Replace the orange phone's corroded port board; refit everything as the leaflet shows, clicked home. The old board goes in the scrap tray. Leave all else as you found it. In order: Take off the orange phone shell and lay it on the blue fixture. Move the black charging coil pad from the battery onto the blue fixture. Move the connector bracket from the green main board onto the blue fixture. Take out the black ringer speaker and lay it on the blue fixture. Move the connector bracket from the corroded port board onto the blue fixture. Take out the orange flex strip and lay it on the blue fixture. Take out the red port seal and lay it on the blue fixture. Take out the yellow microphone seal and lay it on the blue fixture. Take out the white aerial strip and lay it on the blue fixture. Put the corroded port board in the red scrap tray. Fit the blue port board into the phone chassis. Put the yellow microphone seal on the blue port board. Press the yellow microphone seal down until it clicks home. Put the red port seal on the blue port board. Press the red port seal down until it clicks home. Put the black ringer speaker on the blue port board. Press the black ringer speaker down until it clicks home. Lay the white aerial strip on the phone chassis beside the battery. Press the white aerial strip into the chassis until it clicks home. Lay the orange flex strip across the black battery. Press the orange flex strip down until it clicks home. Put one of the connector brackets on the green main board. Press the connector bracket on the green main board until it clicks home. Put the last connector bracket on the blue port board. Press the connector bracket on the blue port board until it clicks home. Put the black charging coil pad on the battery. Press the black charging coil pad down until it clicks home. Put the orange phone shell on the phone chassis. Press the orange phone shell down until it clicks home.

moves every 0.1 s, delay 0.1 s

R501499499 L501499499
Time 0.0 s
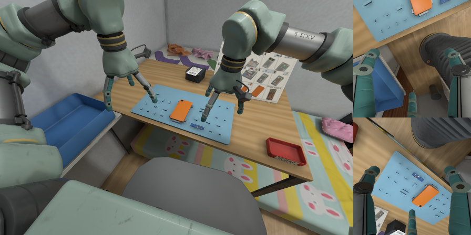C549 R538578330500600500403500526142t500418647i571541647m429541647e599530296 L463565331500600500597500474142t500582647i571459647m429459647e397528317

B501496498
B505485493
L502498498 B510470485
B514456478
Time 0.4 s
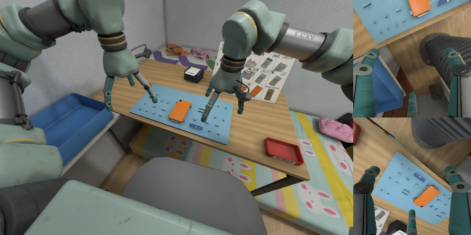C549 R545576328501600500404501530142t500418647i571541647m429541647e603528292 L469564332501600500596499471142t500582647i571459647m429459647e402526321

B517446473
B518441471
B519441471
L496499498 B517446473
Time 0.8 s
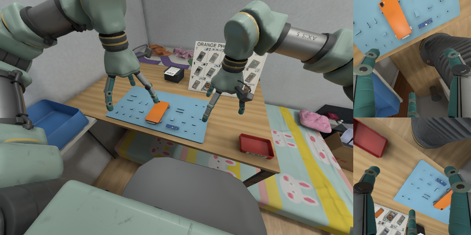C548 R552575330500600500404500528142t500418647i571541647m429541647e607527295 L476562333500600500596500472142t500582647i571459647m429459647e405525321

B514455478
B510467484
B506482491
hold
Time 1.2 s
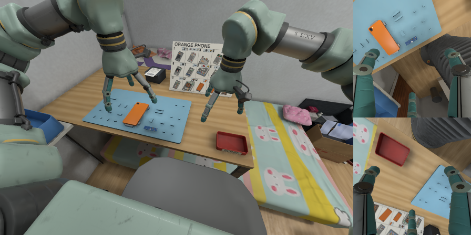C549 R540576329499600500403499526142t500418647i571541647m429541647e598528296 L464562330499600500597501474142t500582647i571459647m429459647e397525317

hold
hold
R501499499
hold
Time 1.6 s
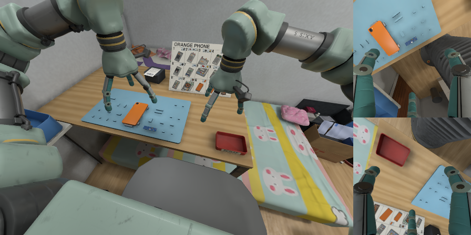C549 R538575330500600500403500525142t500418647i571541647m429541647e599528296 L462563330500600500597500475142t500582647i571459647m429459647e397525317

hold
hold
hold
hold
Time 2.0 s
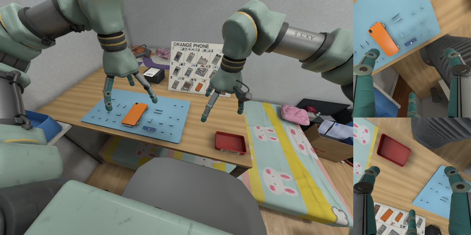C549 R537576330500600500403500525142t500418647i571541647m429541647e598528296 L461563330500600500597500475142t500582647i571459647m429459647e396525317

hold
R502499499
R502499499
hold
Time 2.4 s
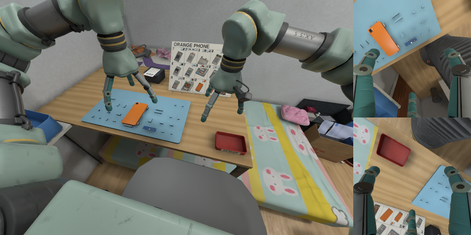C549 R538576330500600500403500525142t500418647i571541647m429541647e598528296 L462563330500600500597500475142t500582647i571459647m429459647e397525317

hold
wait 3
L498503504500499500500t500498500i498501500m502501500
L495509511500498500500t500490500i491505500m509505500
L489520523500496500500t500495502i494504503m506504503
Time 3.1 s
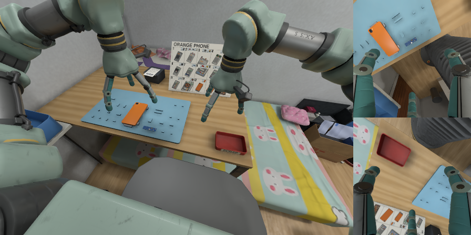C549 R538576330500600500403500525142t500418647i571541647m429541647e598528296 L461564332500600500597500476136t500576647i566462647m434462647e396526317

L483529533500495500500t500483504i478513505m522513505
L477539545500493500500t500498499i497502499m503501499
L473547553500492500500t500501498i502499497m498499497
L471552558501491501500t500505497i507496496m493496496
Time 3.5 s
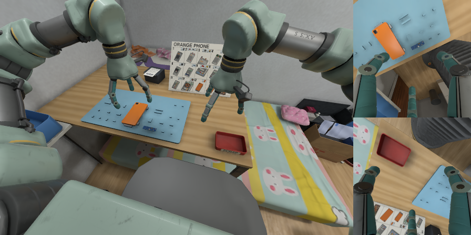C549 R538576330500600500403500525142t500418647i571541647m429541647e598528296 L454576345501600499598499482125t500572647i560465648m440465648e393532316

L470554558501491501500t500495501i493504501m507504501
L473550551501492501500t500478502i472516501m528516501
L478543542501493501500t500500499i502499499m498499499
L484532530t500506498
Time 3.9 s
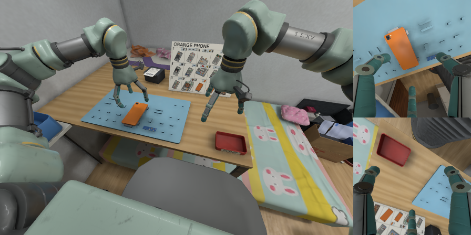C549 R538576330500600500403500525142t500418647i571541647m429541647e599528296 L446591361500600499600500491102t500563648i549472649m451471649e392540317

L490523519501497500500
L495514510
L498507504501499500500
hold
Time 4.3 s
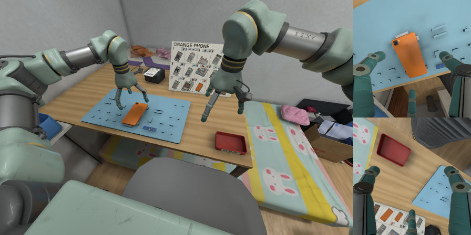C549 R538576330500600500403500525142t500418647i571541647m429541647e599528296 L444596364500600500600500493126t500571647i562465646m438464646e392543318

hold
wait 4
L501497498
L502496497
hold
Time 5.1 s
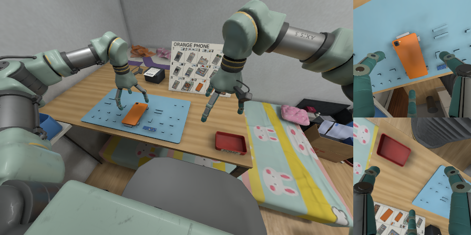C549 R538576330500600500403500525142t500418647i571541647m429541647e599528296 L444596364500600500600500493127t500571647i562464646m438464646e392543318

hold
hold
hold
R512499489 L501500500500494500500t500493500i495503500m505503500
R526499478 L500501501501486500500
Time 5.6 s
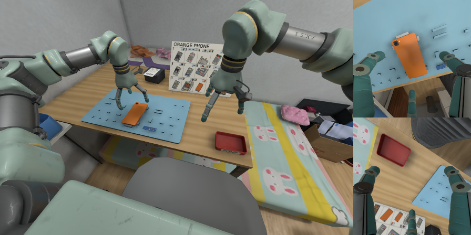C549 R539576329500600500403500525142t500418647i571541647m429541647e599528296 L445595364500600500600500495121t500568647i560466646m440466646e392543318

R545499463 L500504503501474500500i495503500m505503500
R560499452 L501507504502462500500i495503500m505503500
R569499444 L501510506502448499500i496502500m504503500
R573499440 L500514508502438498500
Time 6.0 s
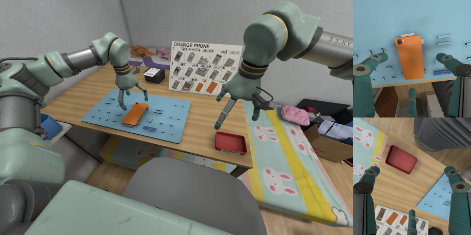C549 R556576316500600500403500525142t500418647i571541647m429541647e614529285 L445598366500600502594499533110t500564647i554469646m446469646e393545318

R574499439 L499518509502431498500t500498500
R574499439 L499520509502430498500t500499501i496502501m504502501
R574499439 L500521507502437498500t500490501i485509501m515508501
R572499440 L500519506502448498500t500498500i496502500m504502500
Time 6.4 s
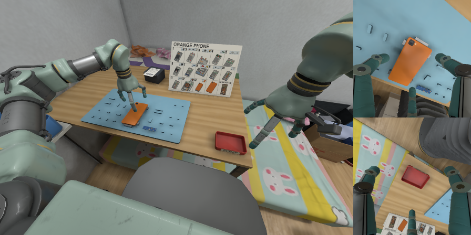C549 R575576301500600500403500525142t500418647i571541647m429541647e632531262 L444603369501600503558497582102t500561647i550471647m450472647e393551319

R564499446 L500518504502462498500i503498500m497498500
R552499455 L500516502501474499500
R534499470
R518499483 L499506500
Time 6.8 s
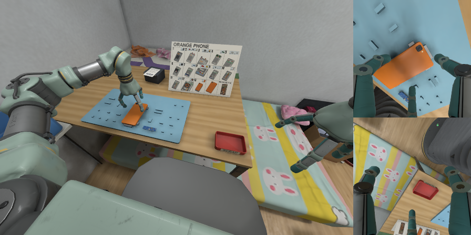C549 R592575287499600500403499525142t500418647i571541647m429541647e642534240 L444609370501600505527495596105t500561647i552470647m448470647e393556319

L499502500
hold
hold
hold
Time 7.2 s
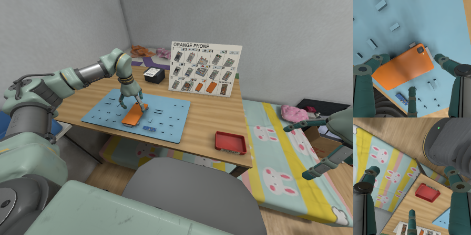C549 R594576285500600500403500525142t500418647i571541647m429541647e642535237 L444609370501600505525495597106t500561647i553469647m447470647e393556319

R500499499
hold
R500498499
L499499500
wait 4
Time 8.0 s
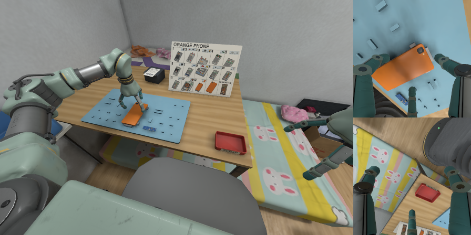C549 R594575285500600500403500525142t500418647i571541647m429541647e642535237 L444609371501600505525495597106t500561647i553469647m447470647e393556319

L501505498
L501511497
L501516497
L501517498
L500514499
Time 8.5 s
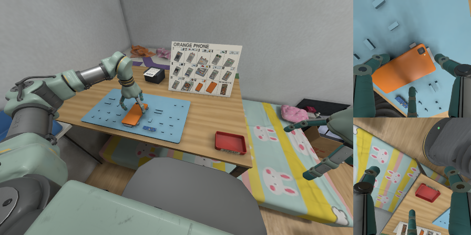C549 R594575285500600500403500525142t500418647i571541647m429541647e642535237 L444614370501600505525495597106t500561647i553469647m447470647e393558319

L500511499
L500507499
L500505499
hold
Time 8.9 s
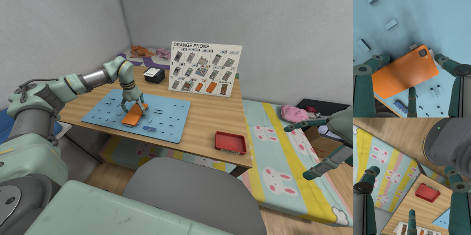C549 R594575285500600500403500525142t500418647i571541647m429541647e642535237 L444617370501600505525495597106t500561647i553469647m447470647e393560319

hold
hold
R500499499
hold
hold
L499500499
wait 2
L500499499t500490500i494504500m506503500
L500498499t500486500i491506500m510505500
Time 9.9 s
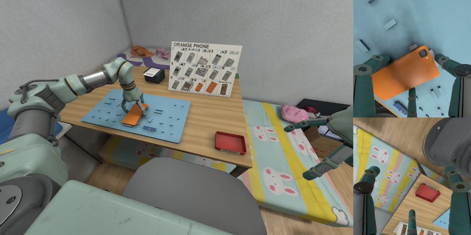C549 R594575285500600500403500525142t500418647i571541647m429541647e642535237 L444617370501600505525495597104t500560647i552470647m448470647e393560319

Lt500487500i491506500m510505500
Lt500503500i490505500m510506500
Lt500499500i496502500m504503500
Lt500492500i488506499m512507499
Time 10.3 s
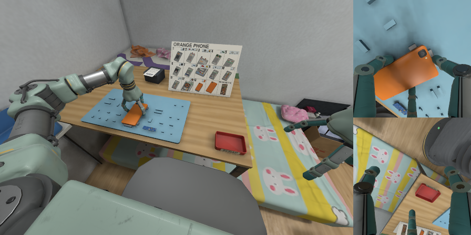C549 R594575285500600500403500525142t500418647i571541647m429541647e642535237 L444617370501600505525495597093t500557647i546475647m454474647e392560318

Lt500482499i480510497m520510497
Lt500482498i479510496m522511496
hold
hold
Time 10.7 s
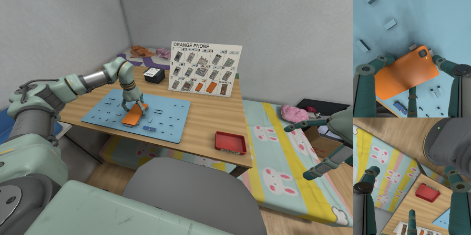C549 R594575285500600500403500525142t500418647i571541647m429541647e642535237 L444617370501600505525495597089t500555646i545476647m454475647e393560319

L499497498t500484499
L499496498
L500493498
L499490498
L495486499
L489484501
L474487507
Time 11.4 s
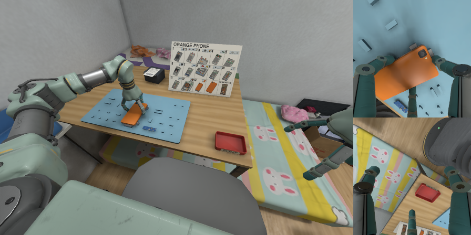C549 R594575285500600500403500525142t500418647i571541647m429541647e642535237 L444614370501600505525495597089t500554647i545475647m455475647e392558318

L459491513
L441495518
L429497521
L422499522
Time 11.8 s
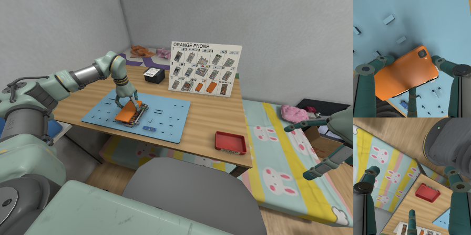C549 R594575285500600500403500525142t500418647i571541647m429541647e642535237 L429612375501600504525495597089t500554647i545475647m455475647e387556315

L420501523
L427503521
L438504517
L457508512501500501500
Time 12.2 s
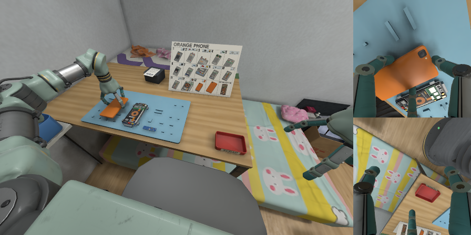C549 R594575285500600500403500525142t500418647i571541647m429541647e642535237 L409613381501600504525496597089t500554647i545475647m455475647e385555312

L473511507
L488512502
L495511500
L499508499
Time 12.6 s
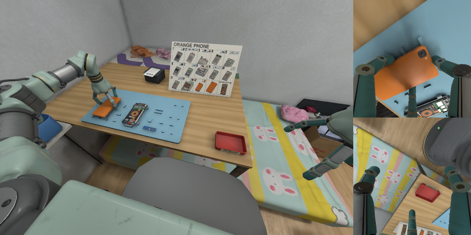C549 R595575285500600500403500525142t500418647i571541647m429541647e643535237 L400617383501600505525495597089t500554647i545475647m455475647e384557311

hold
L500502499
hold
hold
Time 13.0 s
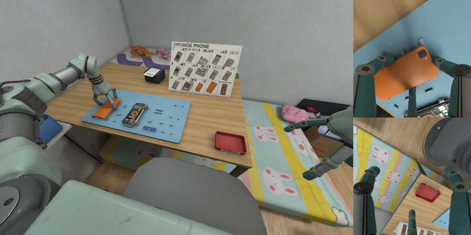C549 R595575285500600500403500525142t500418647i571541647m429541647e642535237 L400618384501600505525495597089t500554647i545475647m455475647e384557312

Lt500489499i484508498m516509498
Lt500496500i495503500m506503500
Lt500501500i501500500m499500500
Lt500502500i502499500m498499500
Lt500503500i502498500m497498500
Lt500504500i503498500m496497500
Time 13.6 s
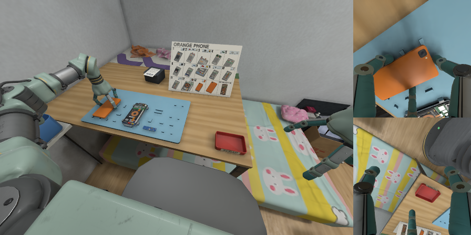C549 R594575285500600500403500525142t500418647i571541647m429541647e642535237 L400618384501600505525495597094t500557647i548474647m454474646e384557312

Lt500507500i506495500m492495500
Lt500504500i506494500m490494500
Lt500501500i506494500m489493500
Li502497500m490493500
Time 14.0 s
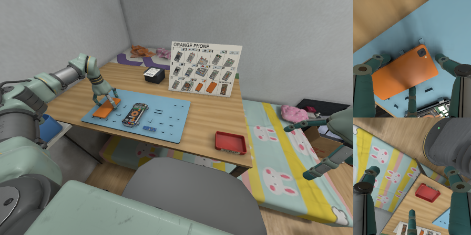C549 R594575285500600500403500525142t500418647i571541647m429541647e642535237 L400618384501600505525495597106t500562647i554468647m449471647e384557312

Li499500500m491494500
Li498502500
Lm493495499
hold
Lm495496499
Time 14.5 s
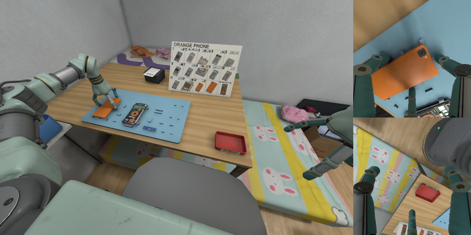C549 R594575285500600500403500525142t500418647i571541647m429541647e642535237 L400618384501600505525495597109t500561647i553469647m444467646e385557312

hold
Lm500499500
Lm501501500
Lm502501500
L500499499m503502500
L500496499i499500500m504503501
L500493499m505503501
L500489499m505503501
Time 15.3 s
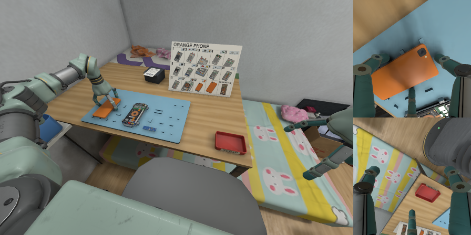C549 R594575285500600500403500525142t500418647i571541647m429541647e642535237 L400618384500600505525495597109t500561647i553469647m444468646e384557312

L501486499m502501500
L501485499
hold
hold
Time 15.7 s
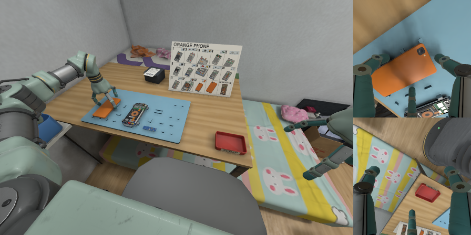C549 R595575285500600500403500525142t500418647i571541647m429541647e642535237 L400614384500600505525495597106t500561647i553469647m447469647e384555311

L500496499
hold
hold
hold
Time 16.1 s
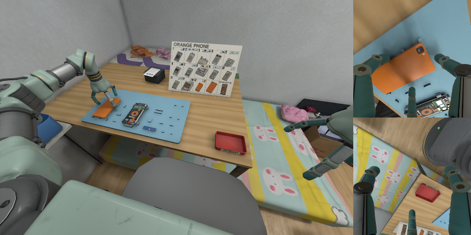C549 R594575285500600500403500525142t500418647i571541647m429541647e642535237 L400613384500600505525495597106t500561647i553469647m447469647e384555312

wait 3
L501498499
hold
hold
L504496497500499500500t500493500i493504500m507504500
L507495495500497500500t500489500i490506500m510506500
L512494492500495500500t500490500i490506500m510506500
L517494489499493500500t500493500i490506500m510506500
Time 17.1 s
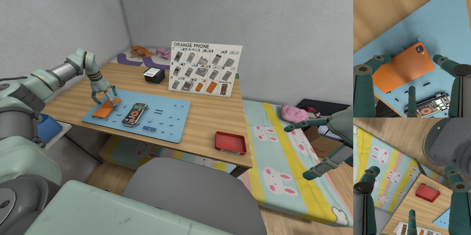C549 R594575285500600500403500525142t500418647i571541647m429541647e642535237 L401613383500600505524495597091t500553647i546473647m454473647e384555311

L525495485499491500500t500496500i490506495m510506495
L533496481499488499500t500496500i490506492m510506492
L540497477499486499500t500492496i493504493m506504493
L545498474498484499500t500489491i496502494m504503494
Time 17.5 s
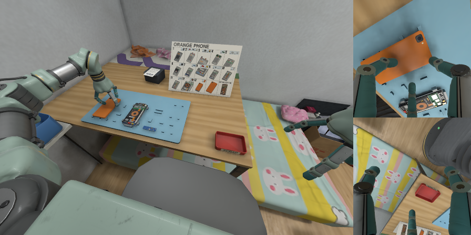C549 R595575285500600500403500525142t500418647i571541647m429541647e642535237 L410612378500600504512496599065t500546646i533481640m467481640e383555310

L548500472498482500500t500488489i496502495m504502495
L550501472498482500500t500495494
L550502472498482500500t500497497
L548502473498482499500t500499499i500500499
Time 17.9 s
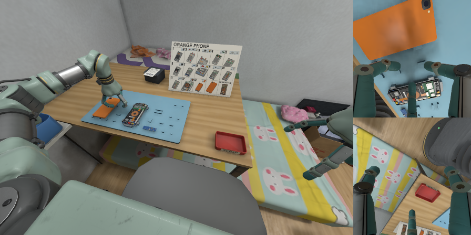C549 R594575285500600500403500525142t500418647i571541647m429541647e642535237 L423612372500600503497497600052t500535636i529483635m471483635e384557311

L543502475498484499500t500499501i498501499m502501499
L536502478498486500500t500497502i493504497m507504497
L529502482498489500500t500500499i501500500m499500500
L523503486499491500500
